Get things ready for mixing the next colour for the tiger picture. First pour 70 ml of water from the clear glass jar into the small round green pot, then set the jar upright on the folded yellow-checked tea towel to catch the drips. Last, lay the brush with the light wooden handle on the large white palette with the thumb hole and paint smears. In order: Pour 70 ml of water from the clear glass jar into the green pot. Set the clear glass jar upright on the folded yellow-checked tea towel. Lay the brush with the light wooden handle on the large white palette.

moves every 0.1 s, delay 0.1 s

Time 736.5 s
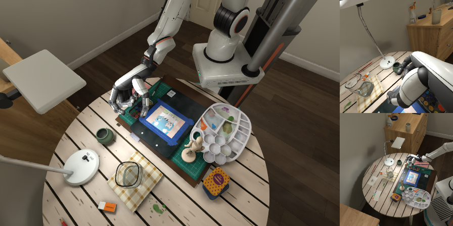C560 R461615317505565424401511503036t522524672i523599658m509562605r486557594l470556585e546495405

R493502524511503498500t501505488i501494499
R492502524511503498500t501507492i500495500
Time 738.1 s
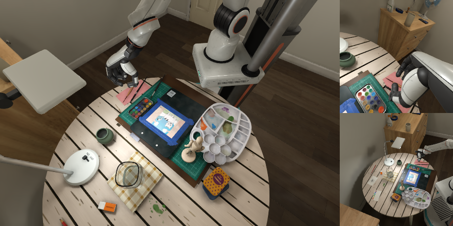C560 R448623360504597478404510527011t525543655i525590656m509561606r486557594l470556585e549493409

R496517524512502502500
R496518520511502502500
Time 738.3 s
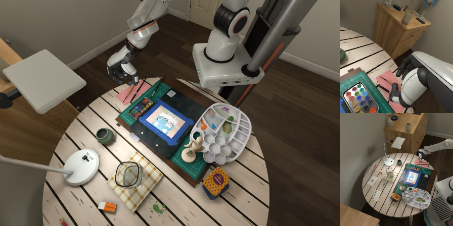C560 R446627366504599487405507529011t525543655i525590656m509561606r486557594l470556585e547494408

R497516516509501502500
R498514513507500502500
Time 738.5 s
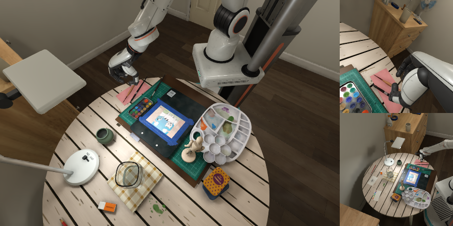C560 R445631370502600494405504531011t525543655i525590656m509561606r486557594l470556585e544495406

R499510509504500502500
R501506504502500502500
